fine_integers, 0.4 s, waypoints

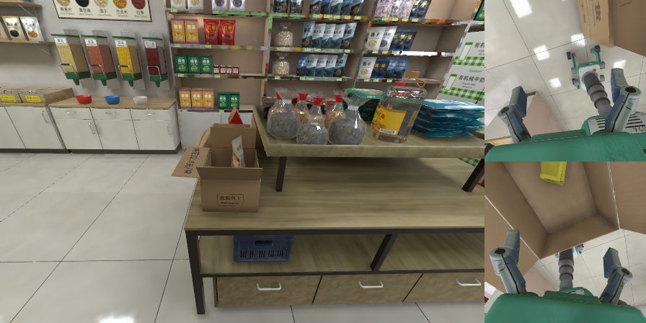R 554 -206 345, 0 0 -100, -55 -83 0, 116. L 495 188 349, 0 0 -100, 0 -100 0, 116. Base. Camera 41 -3627 533, -88 -2 -47, -4 100 3
55360,-20643,34511,-30030,9086,-20,11565,49544,18836,34858,-31403,-5,25,11599,0,0,0

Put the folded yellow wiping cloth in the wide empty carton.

done
